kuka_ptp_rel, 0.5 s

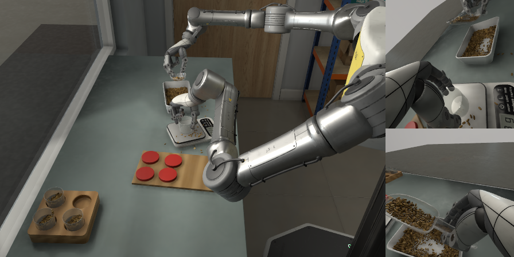R joints 59 46 -47 49 114 -64 -16, 767 -298 105, -30 52 -80, 89 45 -4, 15, tips 16 35 134, 25 66 135, 7 66 134, -11 47 60. L joints 45 17 -58 100 16 -85 60, 628 -45 65, 0 0 -100, -97 23 0, 50, tips 13 -15 134, 26 -81 136, 7 -81 136, -11 -46 60. Torso joints 726. Base. Camera 210 951 863, 29 -74 -61, -93 -36 0

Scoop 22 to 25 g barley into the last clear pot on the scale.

R: PTP_REL {A1 -0.01, A2 0.02, A3 0.00, A4 0.05, A5 0.00, A6 0.02, A7 0.02}
R: GRIP(0.4)
L: PTP_REL {A1 0.01, A2 -0.10, A3 0.04, A4 -0.10, A5 -0.05, A6 -0.31, A7 0.18}
L: GRIP(67.7)
L: SET_thumb({thumb_x -1.2, thumb_y 6.9, thumb_z 0.0})
L: SET_index({index_x 0.0, index_y -10.7, index_z 0.0})
L: SET_middle({middle_x 0.0, middle_y -10.8, middle_z -0.5})
L: SET_ring({ring_x 0.0, ring_y 1.5, ring_z 7.6})
